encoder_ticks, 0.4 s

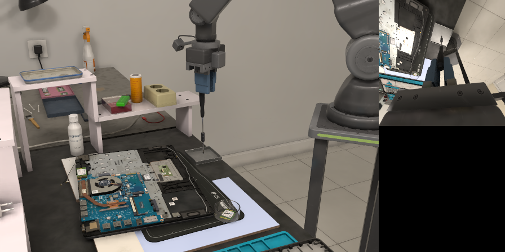R joints -2 19 120 -1 41 -162, 363 -35 196, 0 -1 -100, -26 -97 1, 13. Camera 42 901 477, 34 -87 -36, -93 -36 0
2021,2265,3417,2041,2510,202,13

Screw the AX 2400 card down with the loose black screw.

2014,2239,3374,2042,2579,202,7
